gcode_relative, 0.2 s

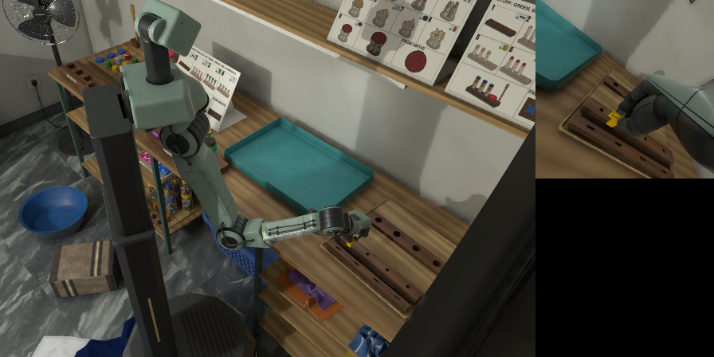R 589 -180 123, 14 4 -99, 93 34 14, 0, tips 19 46 149, 31 64 150, 8 65 150, -13 52 67. Base. Camera -116 -1086 1400, 28 68 -68, 93 -36 3

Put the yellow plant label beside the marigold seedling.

G91 G1 X-12.9 Y45.0 Z8.5 A0.1 B-0.7 C0.1 S0.0
